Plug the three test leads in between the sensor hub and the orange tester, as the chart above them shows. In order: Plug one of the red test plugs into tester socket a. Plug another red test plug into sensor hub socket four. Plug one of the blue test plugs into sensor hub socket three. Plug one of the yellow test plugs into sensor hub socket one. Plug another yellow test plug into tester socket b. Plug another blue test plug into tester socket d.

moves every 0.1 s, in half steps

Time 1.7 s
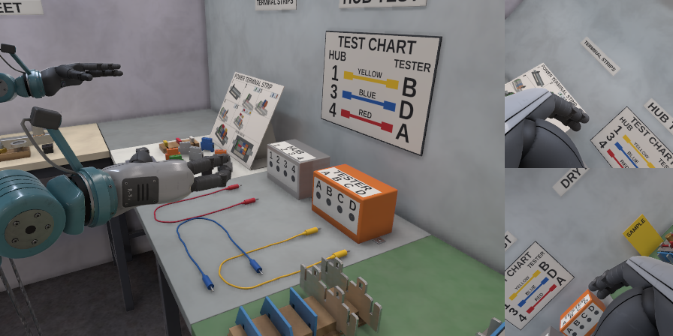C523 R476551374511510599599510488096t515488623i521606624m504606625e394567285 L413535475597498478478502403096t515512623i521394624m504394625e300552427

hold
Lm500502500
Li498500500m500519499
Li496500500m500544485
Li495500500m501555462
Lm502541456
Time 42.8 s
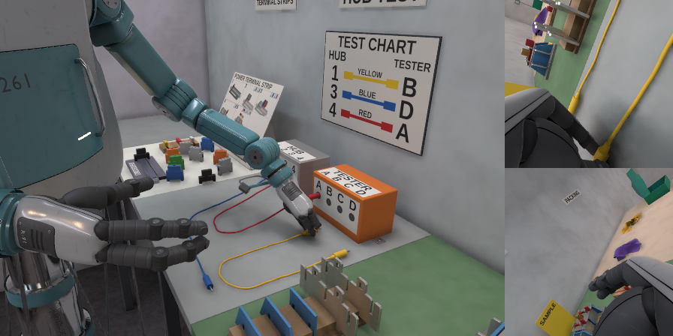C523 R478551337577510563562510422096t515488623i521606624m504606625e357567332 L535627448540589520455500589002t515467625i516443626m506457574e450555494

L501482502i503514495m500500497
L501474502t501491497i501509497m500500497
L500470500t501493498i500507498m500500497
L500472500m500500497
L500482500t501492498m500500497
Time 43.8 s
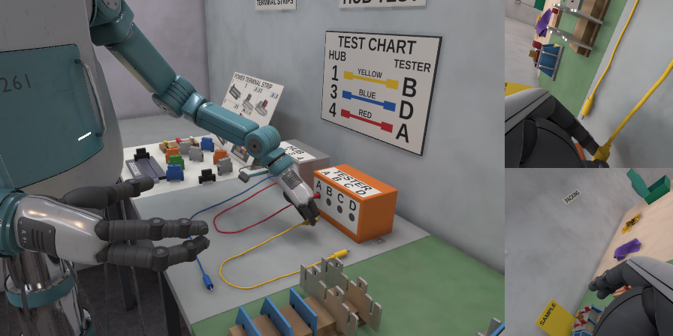C523 R478551337577510563562510422096t515488623i521606624m504606625e357567332 L535620448540589520455500589003t515467624i516443625m506456564e449553497

L494466514
L486452531
L479446548
L469452565i501508498
L461464580500498500500t501490497i501509497m500500499e462442570
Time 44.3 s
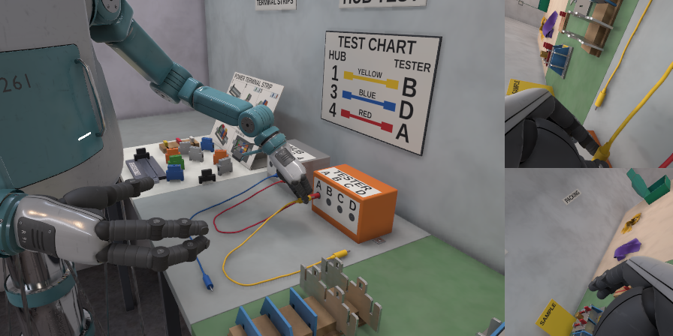C523 R478551337577510563562510422096t515488623i521606624m504606625e357567332 L530608458540589520455500589003t515467624i516443626m506455564e445544510

L458478590t502488496i502511496e462434568
L456488590t502487496i502513495
L456494590t502485495i503514495
L457498592t501490497i502509497
L457502592t501493498i501507498
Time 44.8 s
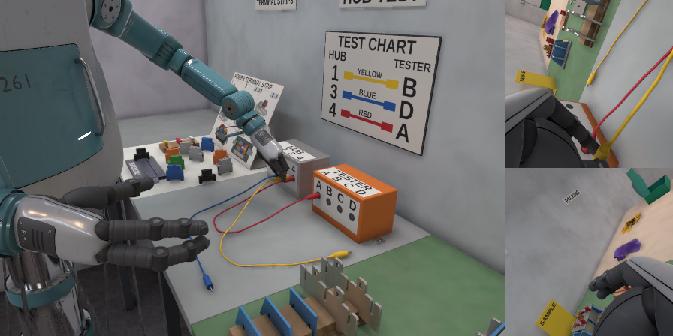C523 R478551337577510563562510422096t515488623i521606624m504606625e357567332 L518605483540589520454500589002t516466624i517443626m506455563e438523526

L458504590
L465506573
L474506554t501492498i501509497
L478506546t500493498i501508497
L478506546e489488505
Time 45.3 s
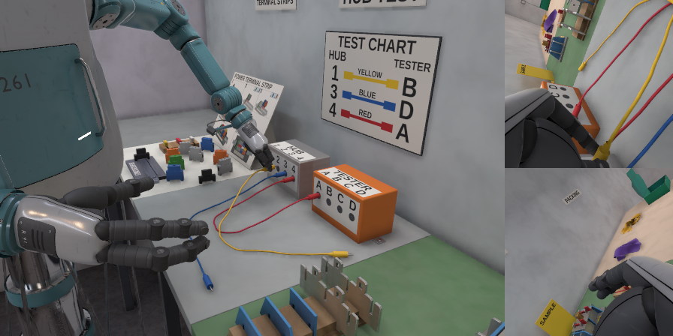C523 R478551337577510563562510422096t515488623i521606624m504606625e357567332 L510606499540589520454500589002t516467624i516443626m506455563e443504529

L478508551e466508510
L476510559500498500500i501507498e457514511
L477512561e464516506
L480518565e478516502
L487526569e493520498
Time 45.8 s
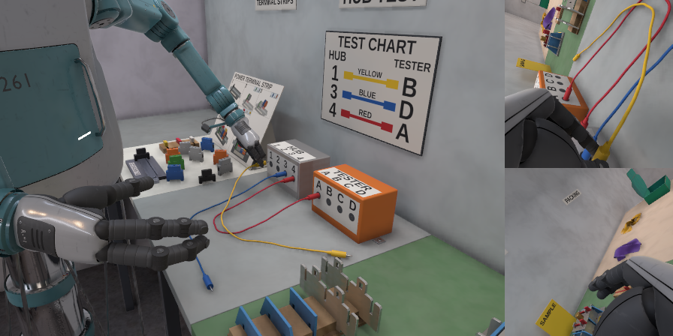C523 R478550337577510563562510422096t515488623i521606624m504606625e357567332 L504609516540590520454500589003t515467624i516443626m506455563e435507531

L498530557
L512528534
L515518514
L507508504
hold
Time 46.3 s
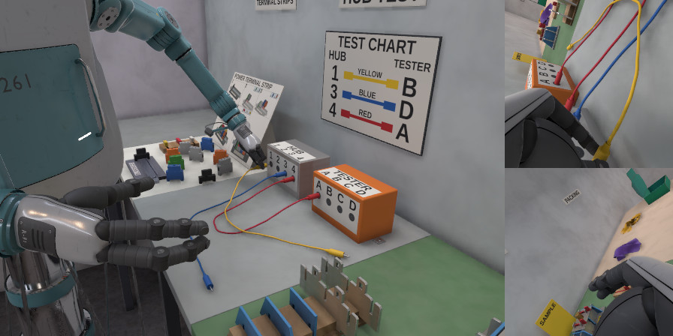C523 R478551337577510563562510422096t515488623i521606624m504606625e357567332 L505614524540590520454500589003t515467624i516443626m506455563e437513529

hold
L502500501
L504500505500502500500
L506500507
L508500506
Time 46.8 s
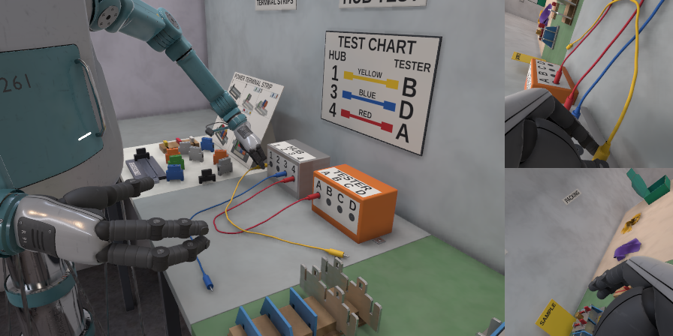C523 R478551337577510563562510422096t515488623i521606624m504606625e357567332 L506615525540590520455500589003t515467624i516443626m506455563e437513529

L507500504
L507500504
L505500503
hold
L502500501t501491498i502509497
Lt501490497i502511496
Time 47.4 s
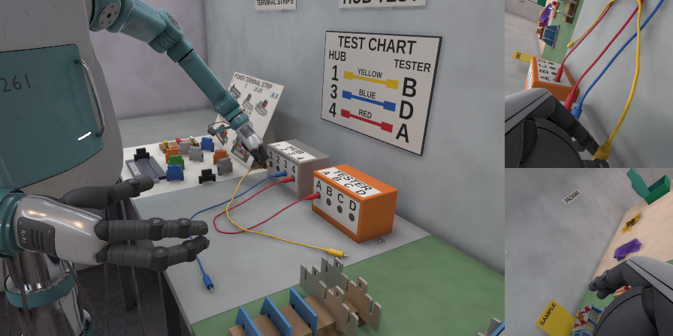C523 R478551337577510563562510422096t515488623i521606624m504606625e357567332 L507615526540590520455500589002t516467624i516443626m506455563e438514529

Lt501488496i502512495
Lt500484494i502516493
L503500503t502474489i505525488m500500501
L506498505t503469486i506530484
L510498505m500499500
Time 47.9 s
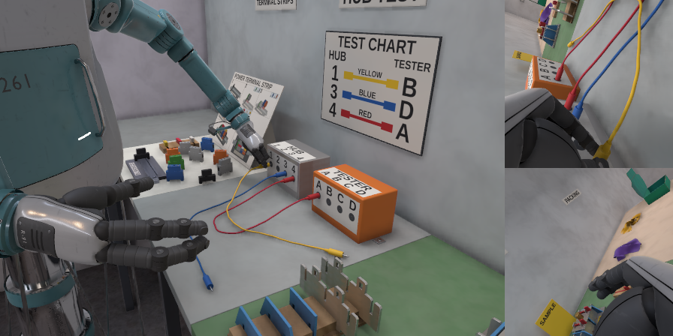C523 R478551337577510563562510422096t515488623i521606624m504606625e357567332 L508614526540590520455500589000t516465624i516444625m507455564e438514529

L512500507
L516500510
L518500511
L519500515
L519500515
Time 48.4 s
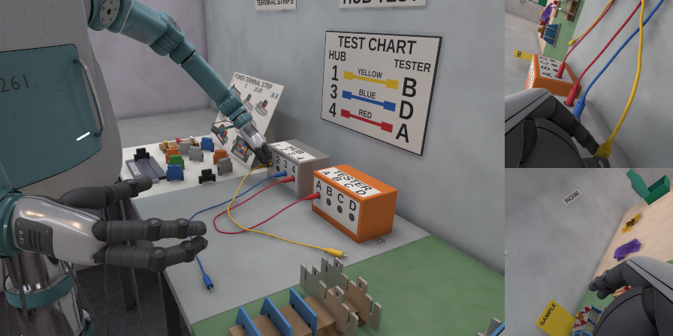C523 R478550337577510563562510422096t515488623i521606624m504606625e357567332 L510614527539590519455501589001t518465624i517444625m507455563e440516528

L519500513
hold
hold
L508500506
L501500502t501472488i505529485m500500499
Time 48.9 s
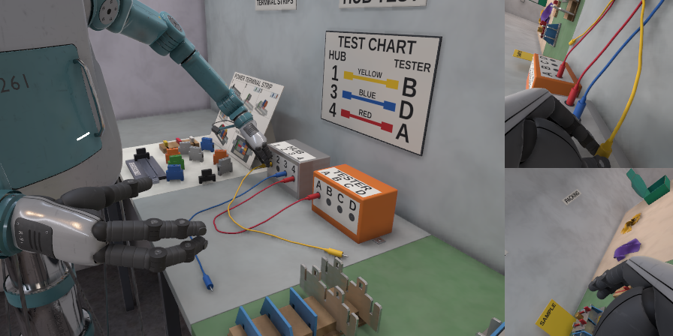C523 R478551337577510563562510422096t515488623i521606624m504606625e357567332 L510614527539590519455500589001t518465624i517444625m507455563e440516528

L498502499
L495502497
Lt502473488i505528486
Lt502476490i505525488
L498500499t501483494i503518493
Lt501488496i502513495
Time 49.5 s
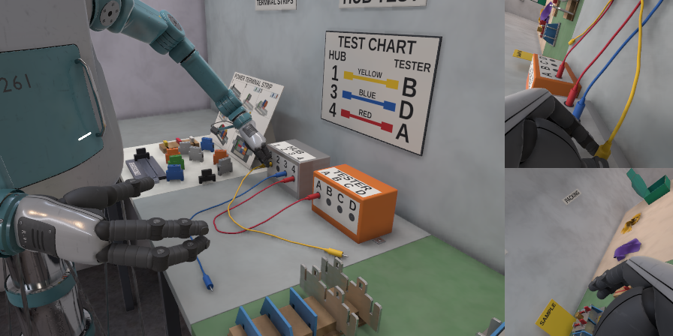C523 R478551337577510563562510422096t515488623i521606624m504606625e357567332 L510614527540590520455500589001t516465624i516444625m507455562e439515528

Lt502487496i503515495
Lt502483494i503519492
Lt502485495i503516494e508496500
Lt503482494i504519492e512490498
Lt503479492i504521490e514486498
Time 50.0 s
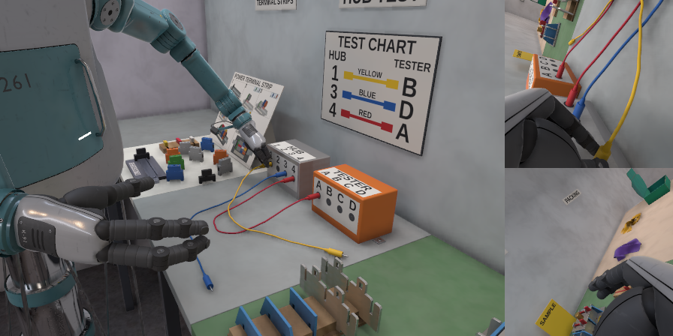C523 R478550337577510563562510422096t515488623i521606624m504606625e357567332 L510614527540589520455500589002t516466624i519444626m507455562e440514528

Lt503477490i502524488e516488497
L495504497t503474489i499526486
Lt505473488i503527486e516494497
Lt505476490i504524488
Lt506474489i504525487e514494498
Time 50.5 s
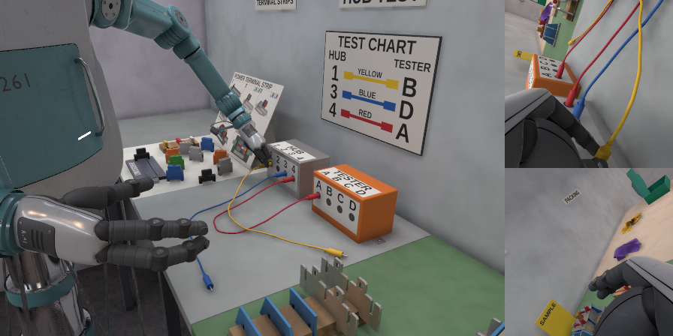C523 R478551337577510563562510422096t515488623i521606624m504606625e357567332 L509614527540589520455500589001t515465624i516445625m507455562e444512528

Lt504482494i503518493
L500498500t501496499i501504499
L498492499t500501500i500499500
L492476494t500501500i500499500
L489460483500502500500t500502500i500499500
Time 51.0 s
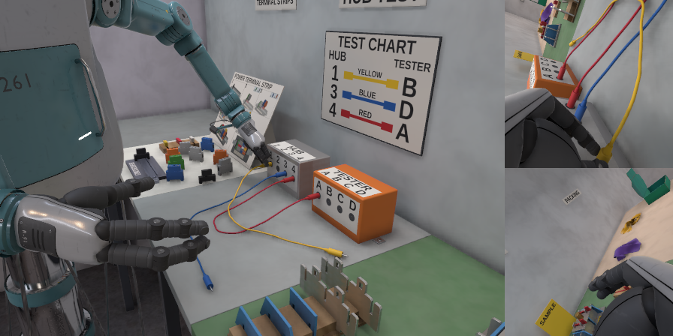C523 R478551337577510563562510422096t515488623i521606624m504606625e357567332 L509612526540590520455500589002t515466624i516443626m507455562e445508528

L495452456500510500500t500504500i499494500m500500502
L504452430500518500500t500510500i499489500m500500504
L515464412500524500500t500510500i499488500m500502508
L525478403500528500500t500507500m500501504
L528488406500528500500m500502505
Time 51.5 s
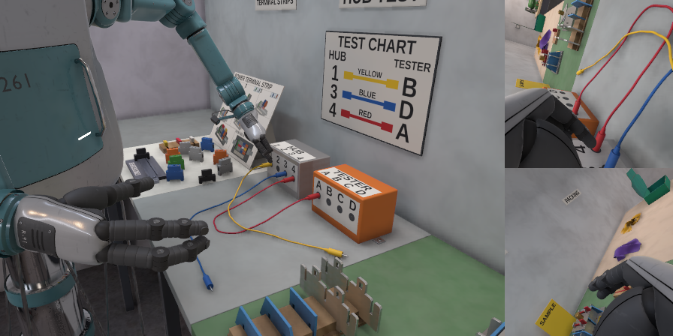C523 R478551337577510563562510422096t515488623i521606624m504606625e357567332 L511602507543589513471500596018t515477624i515431626m507456569e448498528

L529492416498526501500m500501504
L532494419498524499500
L534496419499524498500e510546491
L537498414500526500500m500499502
L542496402500530500500
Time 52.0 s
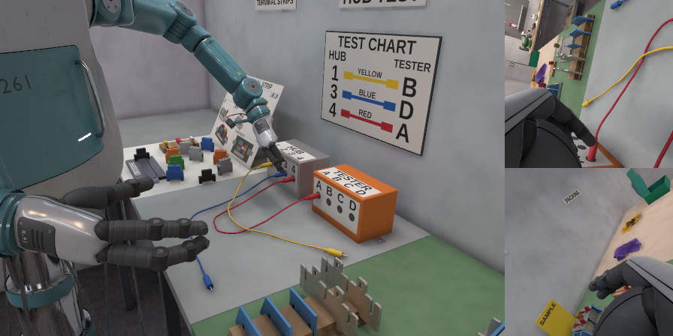C523 R478551337577510563562510422096t515488623i521606624m504606625e357567332 L519601485545589502493501600019t515478624i515429626m507457573e449509526

L545496399502530499500
L544498401500530500500
L546498401500530500500
L546500401500530500500
L546498401500530500500
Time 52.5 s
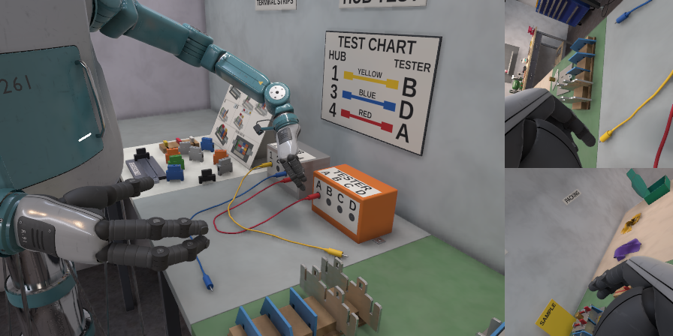C523 R478550337577510563562510422096t515488623i521606624m504606625e357567332 L531600457544589490521500598020t515478624i515429626m507456574e462524514

L544500401500530500500
L544500403499530498500
L542500410499528498500
L537500422500524500500
L528500440502518499500
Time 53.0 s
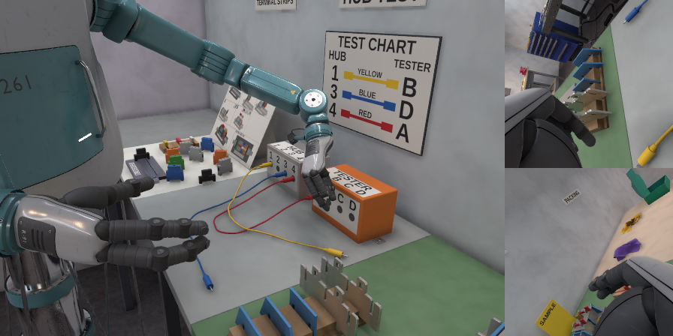C523 R478551337577510563562510422096t515488623i521606624m504606625e357567332 L542600432540589479546501589020t515478624i515429626m507456574e477532490

L518498461502512499500
L507498483
hold
hold
hold
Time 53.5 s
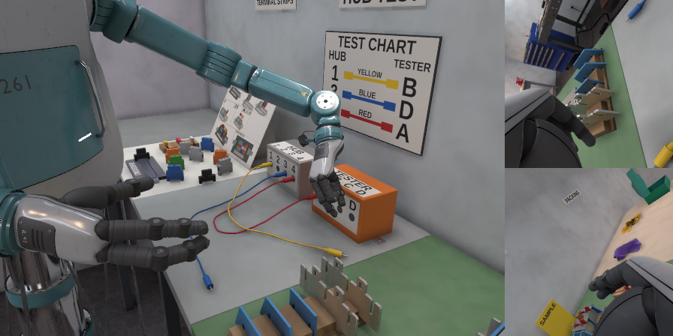C523 R478551337577510563562510422096t515488623i521606624m504606625e357567332 L545600427539589477551500586020t515478624i515429626m507456574e481532484

L500502500
R500508500e500504508 L500510500
R500522500e501518518 L500524500e500520500
R500538500e502536522 L500538500e501536502
R502550499e502544520 L500550500e502546501
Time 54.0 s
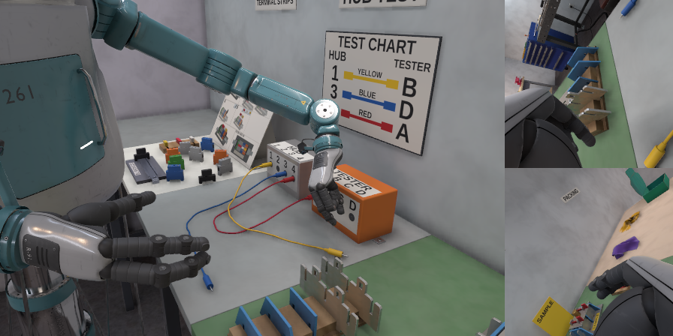C523 R478557337577510563562510422096t515488623i521606624m504606625e357571335 L545606427539589477551500586020t515478624i515429626m507456574e481537483

R502554499e501544518 L500554500e502548499
R500548500e500542515 L500548500e502544501
R498540501e502542512 L500540500e502540506
R500540500e502542514 L501538502e502540508
R500536500e504542513 L501534502e503538510
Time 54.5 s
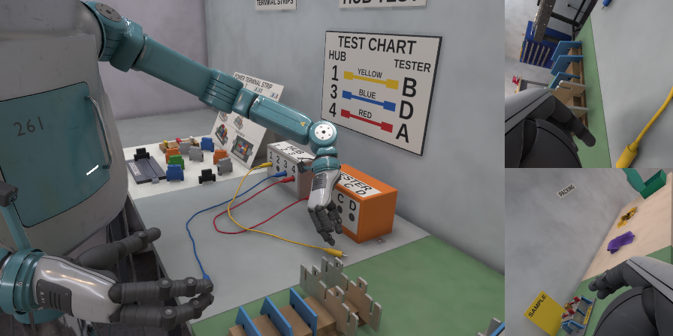C523 R479569337577510563562510422096t515488623i521606624m504606625e358582339 L545619427539589477551500586020t515478624i515429626m507456574e481548484

R500522500e506538515 L500522500e502530514
Re506522513 L502506499
hold
hold
L498502499
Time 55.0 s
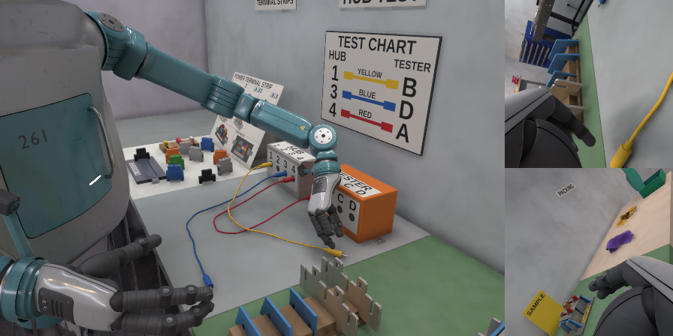C523 R478570337577510563562510422096t515488623i521606624m504606625e359587341 L545620427539589477551500586020t515478624i515429626m507456574e482552486

hold
L498508501t500496501i500506500
L496520501
L496528501t500495500i500507500
L499530502501500502500t500494500i500507500
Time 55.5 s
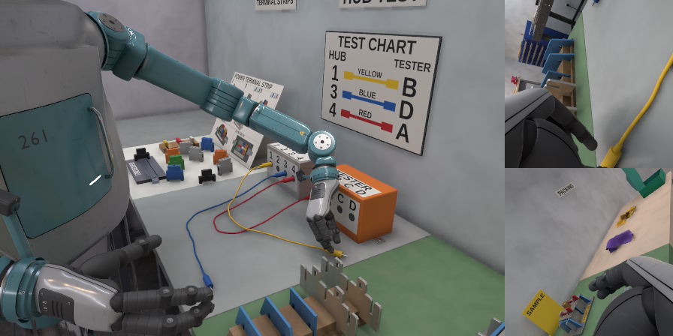C523 R478571337577510563562510422096t515488623i521606624m504606625e359587341 L544624428539589477551500586012t515473625i515436626m507456574e481554485

L498528501t500494500i500507500
L498522501t500495500i501507500
L500514500t500494500i501507500
L500506500t500494500i501507500
R500500500 Lt501494498i501506498
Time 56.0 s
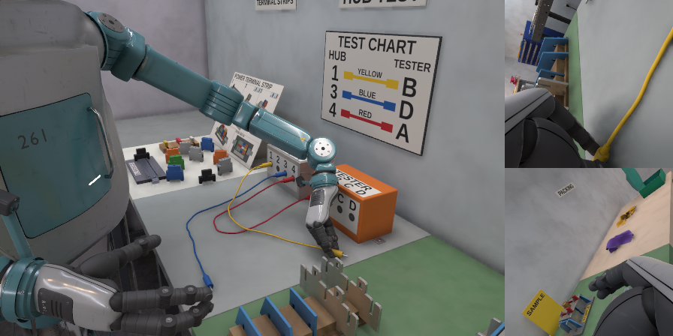C523 R478571337577510563562510422096t515488623i521606624m504606625e359587341 L544628427538590477551500586003t514467625i516443627m507456574e481555482

Lt501489496i502512495m500500497
L501504502t502483493i503517492
L501498502m500500497
L501490502t502482495i503519493m500500497
L500478500t502485496i503516495m500500497
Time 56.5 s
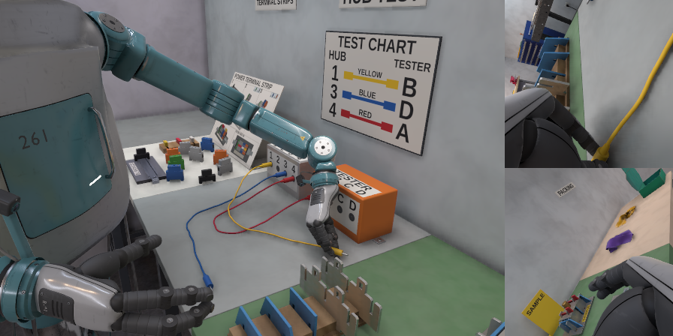C523 R478571337577510563562510422096t515488623i521606624m504606625e359587341 L544627428538590477551500586001t514467624i516444626m507456570e481555483

L500470500t502489498i502512497m500500497
L500468500t502491498i502510497m500500497
L500474500m500500497
L500488500498502501500m500500497
hold
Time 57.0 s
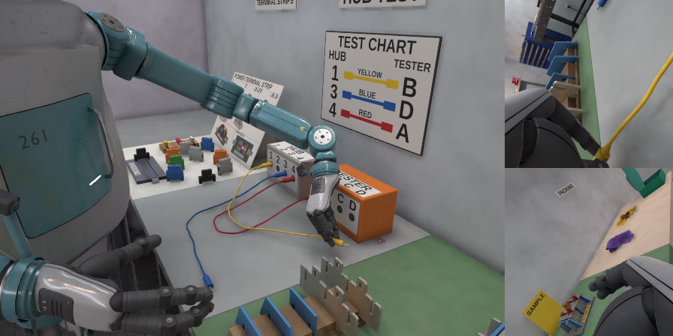C523 R478571337577510563562510422096t515488623i521606624m504606625e359587341 L544621428538590477552501586002t515467625i516444627m507456565e481552486

Lm500499498
L500500500
L499494502500496500500
L498480509500490500500
L497470518500484500500
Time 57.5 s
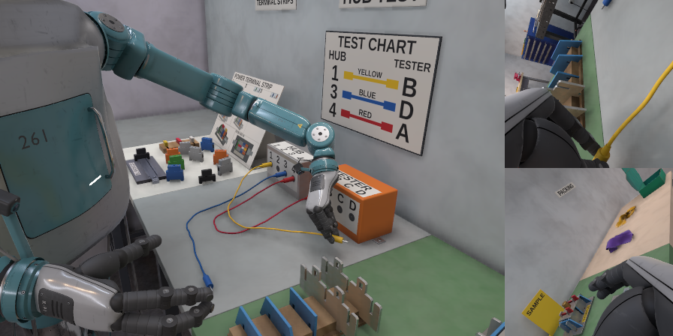C523 R478571337577510563562510422096t515488623i521606624m504606625e359587341 L544619428538590478549501587003t515467625i516444627m507455564e481552489

L495462525500476500500
L490462528500468500500
L487466533500466500500
L485474534500464500500
L483482534500464500500
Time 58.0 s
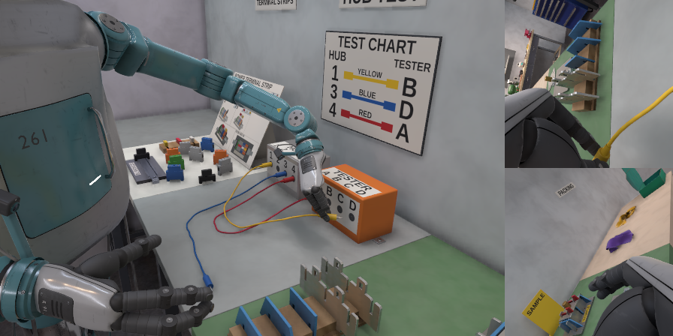C523 R478571337577510563562510422096t515488623i521606624m504606625e359587341 L541610438544590492519500598003t515467625i516444627m507455564e474544504

L483488534498464501500
L483494534499462502500t502490497
L483496534499462502500t502489497i501511496
L485498534498464501500t503488496i502513495
L485504534500464500500t502489497i501511496m500500499
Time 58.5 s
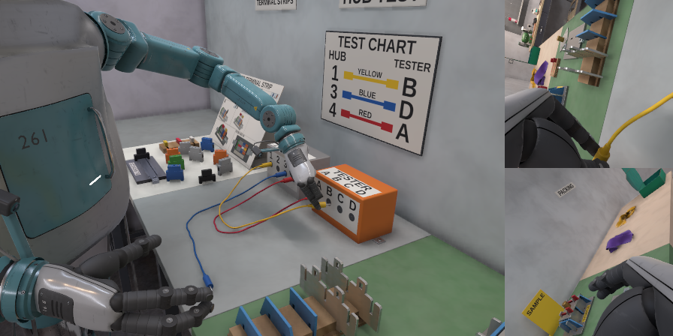C523 R478571337577510563562510422096t515488623i521606624m504606625e359587341 L537608448544590506485500599003t515467625i516444626m507455564e467537514

L489506533501462502500t502490497i501510497
L495510531498464501500
L503516530498466501500
L510522526500472500500m500500501e485528500
L516526520500480500500e489536493
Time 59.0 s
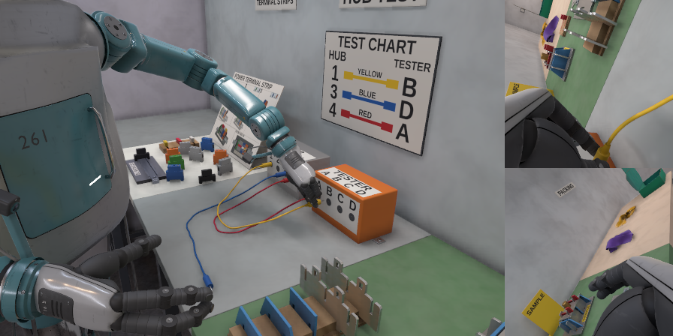C523 R478571337577510563562510422096t515488623i521606624m504606625e359587341 L537612456540590518457501590003t516467625i516444627m507455563e463539516

L515524514500488500500e495530491
L510512505
L502504501502498499500
hold
hold
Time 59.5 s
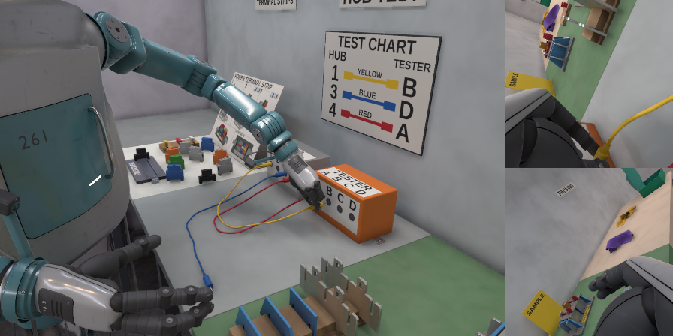C523 R478571337577510563562510422096t515488623i521606624m504606625e359588341 L538615457539590520453500588003t516467625i516444627m507455564e462543515

hold
L505500503500506500500
L509500508500510500500
L511498509
L510500505e499506496
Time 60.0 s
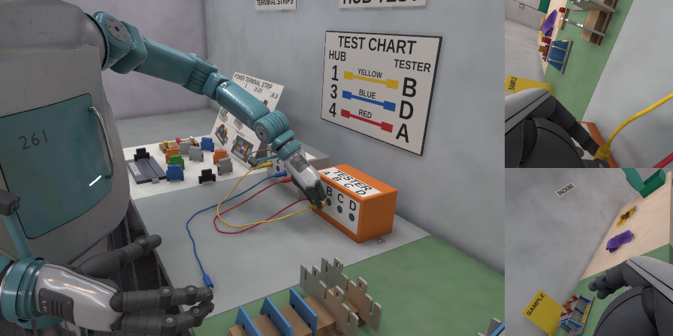C523 R478571337577510563562510422096t515488623i521606624m504606625e359588341 L540615458540590519457500590003t516467625i516444627m507455564e463542515

L509500503e499510496
L507502504
hold
Lt500491497i502511496
hold
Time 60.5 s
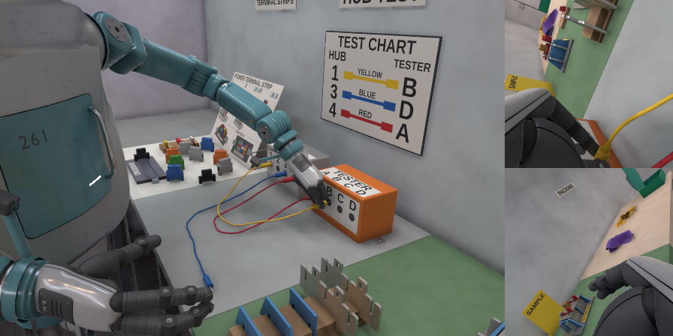C523 R478571337577510563562510422096t515488623i521606624m504606625e359588341 L541615459540590519457500590003t516468625i516444626m507455564e463543515

hold
L502500501
Lt500486496i502513495
L505500503t501482495i503517494
L508500506t501479493i504520492m500500499
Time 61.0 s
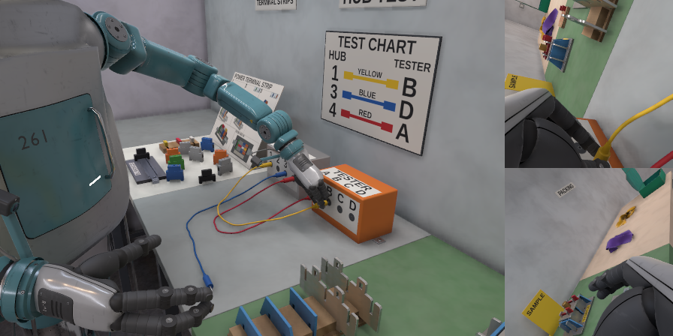C523 R478571337577510563562510422096t515488623i521606624m504606625e359588341 L542615459540590519457500590002t516467625i516445626m507455564e463543514

L513500509t501476492i504523490
L514500511t501474490i505527487
L516498512t502471488i506530485
L519498513t502468486i506532482
L519500515t502467485i506533481
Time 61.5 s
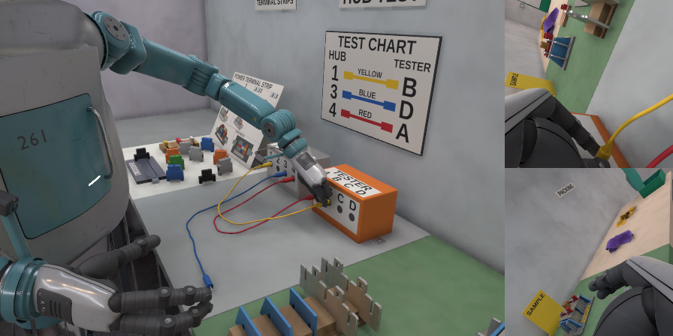C523 R478570337577510563562510422096t515488623i521606624m504606625e359588341 L544614460539590518458500591001t517466625i517445626m507455563e464543514

hold
L514502512i506532482
hold
hold
L506502507t500468486i506532483
L498502501
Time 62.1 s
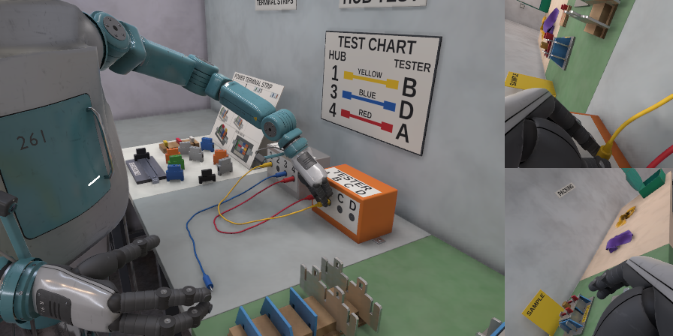C523 R478571337577510563562510422096t515488623i521606624m504606625e359588341 L544614460539590518458500591001t517466625i517446626m507455563e464543514

L495502497t500469487i506531484
L494502495
L495502497
Lt502476491i505525488m500500499
hold
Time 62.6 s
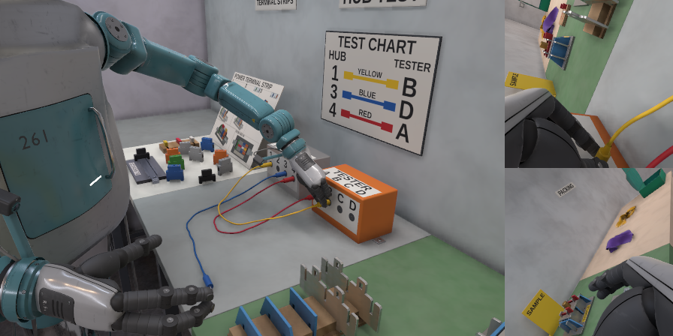C523 R478571337577510563562510422096t515488623i521606624m504606625e359588341 L543614460540590519457500590001t515466625i516445626m507455563e463543514

L497500497t503473489i506528486
Lt502478492i504522490
Lt500492498i501508498
L495494497t500501500i500499500
L489480493t500501500i500499500
